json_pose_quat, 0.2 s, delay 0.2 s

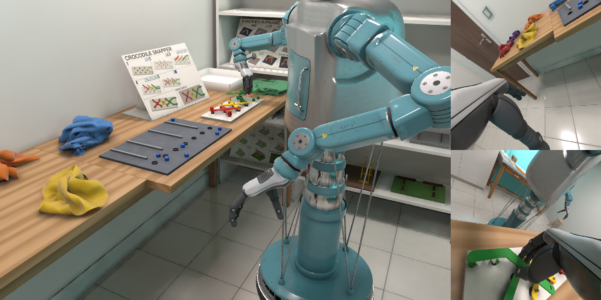R 182 -588 68, 0 1 -100, -11 99 1, 14, tips 15 31 124, 24 60 125, 6 61 125. L 348 400 27, 0 0 -100, -100 0 0, 96, tips 15 12 123, 21 -106 124, 4 -106 125. Base. Camera 540 1181 569, -13 -90 -41, -99 14 0
{"right": {"position": [0.182, -0.588, 0.068], "rotation": [0.003, -0.055, 0.998, 0.005], "gripper": 0.014, "thumb": [0.015, 0.031, 0.124], "index": [0.024, 0.060, 0.125], "middle": [0.006, 0.061, 0.125]}, "left": {"position": [0.348, 0.400, 0.027], "rotation": [0.000, 0.707, -0.707, 0.000], "gripper": 0.096, "thumb": [0.015, 0.012, 0.123], "index": [0.021, -0.106, 0.124], "middle": [0.004, -0.106, 0.125]}, "base": [0.000, 0.000, 0.000]}

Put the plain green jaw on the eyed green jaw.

{"right": {"position": [0.175, -0.595, 0.053], "rotation": [-0.001, -0.076, 0.997, 0.001], "gripper": 0.000, "thumb": [0.016, 0.040, 0.122], "index": [0.023, 0.055, 0.124], "middle": [0.006, 0.058, 0.124]}}
